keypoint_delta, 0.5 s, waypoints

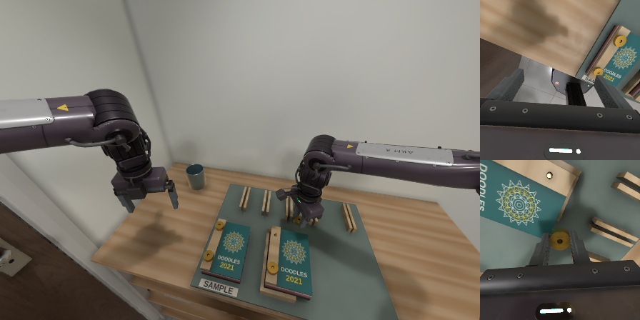R 203 522 355, 0 100 1, -26 0 97, 30. L -244 396 314, 0 100 0, 99 0 11, 110. Base. Camera 659, 0 60 80, 100 0 0

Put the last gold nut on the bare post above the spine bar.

R433494476504500508491499491 L499500500 B500500500
